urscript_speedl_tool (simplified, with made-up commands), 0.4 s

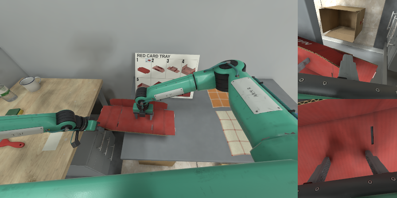R -32 653 387, 0 100 0, 100 0 -9, 80. L -269 629 295, 40 89 22, -91 36 19, 0. Base. Head -4 50. Camera 1527, 0 77 64, 100 0 0

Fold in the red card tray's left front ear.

right: speedl(in_tool([0.001, 0.001, 0.000, 0.00, 0.00, 0.00]), a=5)
right: rq_move(69)
left: speedl(in_tool([-0.080, -0.040, 0.016, 0.01, 0.00, 0.00]), a=5)
left: rq_move(255)
set_base([0.000, 0.000, 0.000])
set_head([0.00, 0.00])
